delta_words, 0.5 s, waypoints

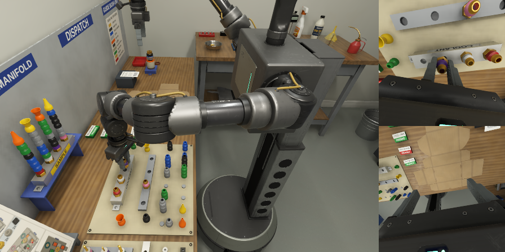R -215 331 1015, 0 100 0, -4 0 100, 110. L -242 660 540, 0 100 0, -37 0 -93, 24. Base. Camera 726, 1 65 76, 100 -2 0

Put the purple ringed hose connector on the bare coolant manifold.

R up 1 away 1 L left 6 near 4 ccw 26 close 8 B500500500
